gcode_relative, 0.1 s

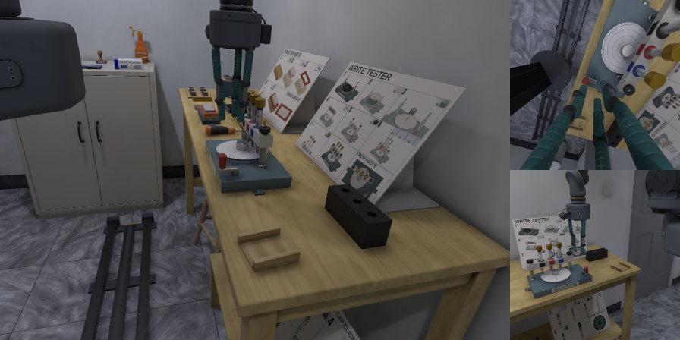R 496 -4 172, 0 1 -100, 90 44 0, 32. Base. Camera -30 -422 348, 76 50 -42, 58 -82 6

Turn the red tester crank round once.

G91 G1 X-9.6 Y-0.6 Z-17.8 A-0.1 B0.3 C1.1 S32.4
